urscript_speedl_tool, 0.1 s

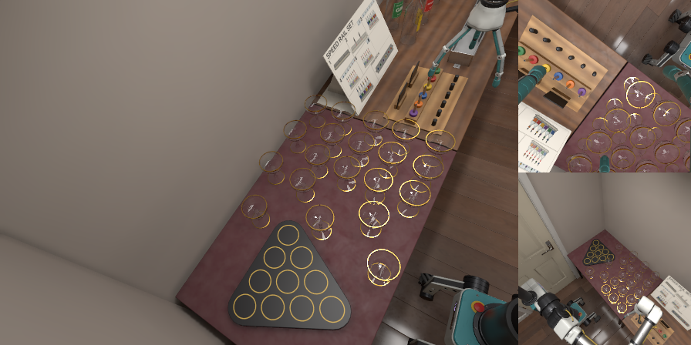R 468 752 763, 0 100 0, -46 0 -89, 175, tips 0 -96 200, 83 48 200, -83 48 200. Base. Camera 1069, -17 83 53, 98 20 0

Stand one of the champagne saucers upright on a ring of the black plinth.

speedl(in_tool([-0.024, 0.089, 0.034, -0.12, -0.01, 0.03]), a=5)
rq_move(0)
set_thumb([0.000, 0.000, 0.000])
set_index([0.000, 0.000, 0.000])
set_middle([0.000, 0.000, 0.000])
set_base([0.000, 0.000, 0.00])
